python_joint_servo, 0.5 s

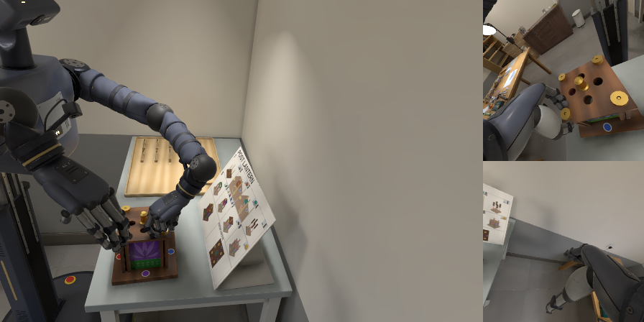R joints 94 95 -62 126 82 -90 45, 400 -421 417, 0 0 -100, 97 -26 0, 96, tips 15 -12 123, 21 106 124, 4 106 125, -13 107 122, -28 104 102. L joints 75 -10 -84 50 110 -89 -92, 455 -149 170, 0 0 -100, 87 49 0, 31, tips 16 -24 124, 23 -70 126, 6 -70 125, -10 -40 62, -22 -40 55. Torso joints 763. Base. Camera 614 -836 817, 5 87 -50, 99 1 11
right.servo_j([1.645, 1.654, -1.084, 2.202, 1.435, -1.573, 0.777])
right.gripper.move(0.096)
right.move_thumb(0.015, -0.012, 0.123)
right.move_index(0.021, 0.106, 0.124)
right.move_middle(0.004, 0.106, 0.125)
right.move_ring(-0.013, 0.107, 0.122)
right.move_little(-0.028, 0.104, 0.102)
left.servo_j([1.316, -0.180, -1.459, 0.869, 1.927, -1.548, -1.610])
left.gripper.move(0.031)
left.move_thumb(0.016, -0.024, 0.124)
left.move_index(0.023, -0.070, 0.126)
left.move_middle(0.006, -0.070, 0.125)
left.move_ring(-0.010, -0.040, 0.062)
left.move_little(-0.022, -0.040, 0.055)
torso.move(0.763)
base.move(0.000, 0.000, 0.000)

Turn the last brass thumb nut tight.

right.servo_j([1.645, 1.657, -1.084, 2.201, 1.437, -1.571, 0.774])
left.servo_j([1.306, 0.071, -1.509, 1.325, 1.750, -1.070, -0.808])
left.move_index(0.024, -0.070, 0.126)
left.move_middle(0.006, -0.071, 0.125)
left.move_ring(-0.010, -0.040, 0.065)
left.move_little(-0.022, -0.040, 0.059)
